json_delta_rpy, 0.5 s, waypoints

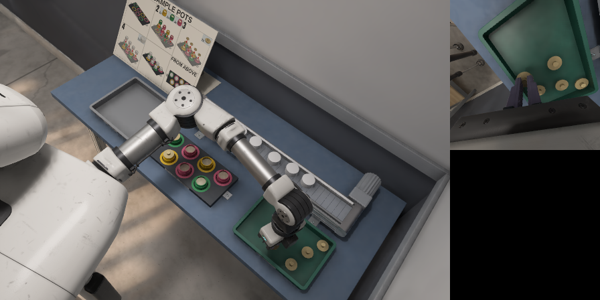R 438 -463 69, 0 0 -100, 83 -56 0, 11. Base. Camera 39 -418 1004, 54 18 -82, 42 -91 8

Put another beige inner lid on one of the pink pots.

{"arm": {"position": {"x": 89.7, "y": 169.0, "z": 15.6}, "rotation": {"roll": 0.2, "pitch": 0.1, "yaw": 0.0}, "grip": 0.00}}
